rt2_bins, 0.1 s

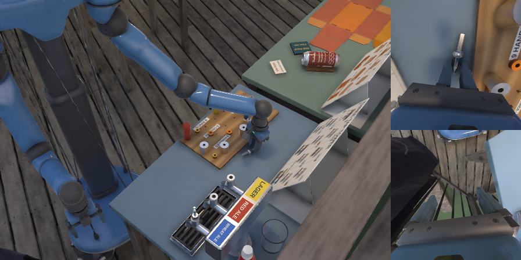R 478 -165 90, 0 0 -100, 0 100 0, 94. L 492 582 25, 0 -9 -100, -100 -4 0, 22. Base. Camera 1244 -154 1341, -56 33 -76, 54 84 -4

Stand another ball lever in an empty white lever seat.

0 128 128 128 128 128 128 0 128 128 125 128 129 129 255 128 128 128
